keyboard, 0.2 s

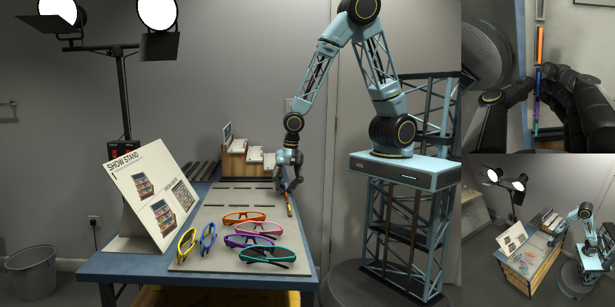R 217 412 1151, -10 99 1, -99 -10 12, 7, tips 0 -17 176, 30 15 178, 0 14 179, -30 15 178. Base. Camera 452, -1 22 98, 100 3 0

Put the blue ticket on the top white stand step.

> x7 thumb 0 2 0 index 0 -3 0 middle 0 -2 0 ring 0 -2 0
